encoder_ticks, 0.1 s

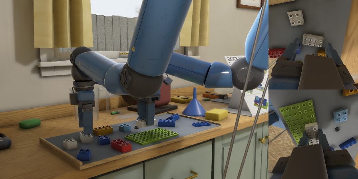R joints -29 16 91 0 -107 -60, 476 2 63, 1 0 -100, 100 -2 1, 30. L joints -3 21 83 0 -104 75, 560 189 57, 0 0 -100, 95 -32 0, 80. Torso joints 803. Base. Camera -270 624 303, 79 -60 -14, -61 -79 -2
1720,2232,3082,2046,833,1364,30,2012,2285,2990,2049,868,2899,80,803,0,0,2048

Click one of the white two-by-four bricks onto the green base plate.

1704,2204,3088,2046,855,1363,21,2012,2286,2988,2048,870,2899,80,803,0,0,2048
